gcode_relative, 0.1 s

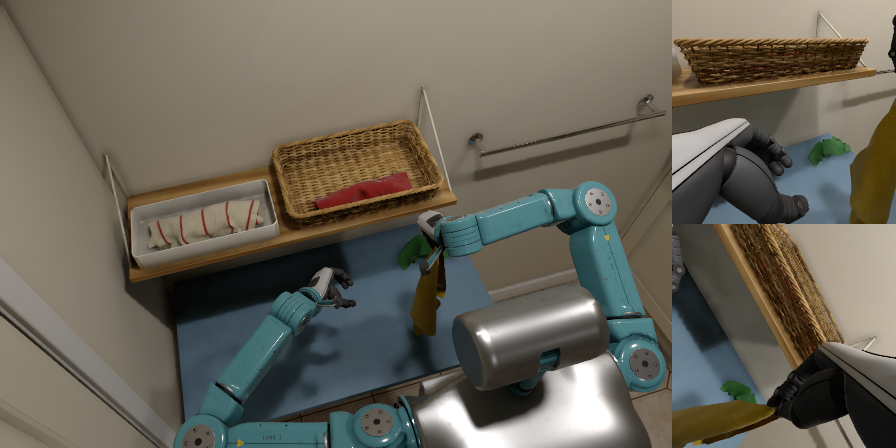R 433 -22 438, 7 -26 -96, 99 15 3, 0, tips 9 46 122, 21 44 123, 2 51 127. L 419 188 342, -7 -64 -77, -99 10 0, 37, tips 15 -21 124, 21 -73 125, 4 -73 125. Base. Camera -164 346 1386, 60 -14 -79, -27 -96 -3

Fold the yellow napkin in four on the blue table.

T1 G91 G1 X-0.1 Y-5.2 Z3.5 A-3.4 B-0.6 C-0.2 S0.0
T2 G91 G1 X0.0 Y0.0 Z0.0 A0.0 B0.0 C0.0 S36.5
